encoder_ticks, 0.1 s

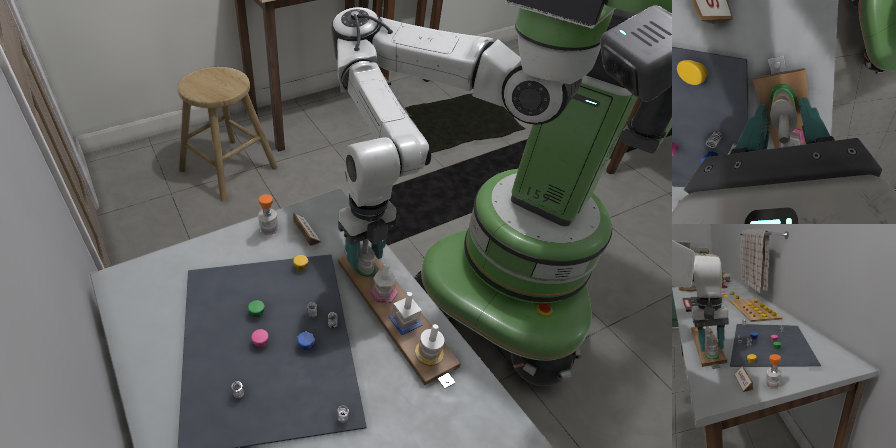R joints 85 91 -104 144 80 -81 -8, 650 -136 48, 0 0 -100, -93 37 0, 44. Torso joints 269. Base. Camera 1213 256 802, -55 -46 -70, -64 77 1
3013,3087,870,3687,2956,1127,1951,44,269,0,0,2048

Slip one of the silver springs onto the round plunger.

3015,3101,899,3692,2988,1121,1950,44,269,0,0,2048
